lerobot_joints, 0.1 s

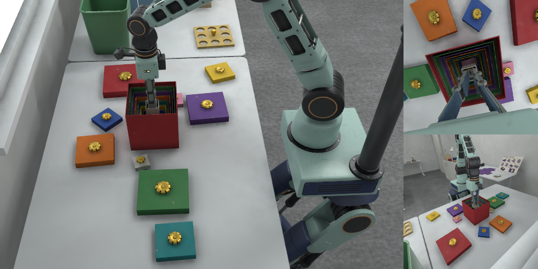R joints 14 26 -6 99 3 55 -23, 493 -164 935, -1 0 -100, 3 -100 0, 13. Torso joints 305. Base. Camera 390 899 1857, -3 -70 -71, -100 5 0
{"j1.pos": 14.5, "j2.pos": 26.0, "j3.pos": -6.2, "j4.pos": 99.4, "j5.pos": 2.8, "j6.pos": 55.2, "j7.pos": -23.4, "grip.pos": 10, "t1.pos": 305.3, "forward.pos": 0.0, "left.pos": 0.0, "turn_left.pos": 0.0}

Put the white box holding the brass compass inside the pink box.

{"j1.pos": 14.7, "j2.pos": 27.8, "j3.pos": -6.0, "j4.pos": 101.1, "j5.pos": 3.2, "j6.pos": 51.4, "j7.pos": -23.7, "grip.pos": 10, "t1.pos": 305.3, "forward.pos": 0.1, "left.pos": -0.1, "turn_left.pos": 0.0}
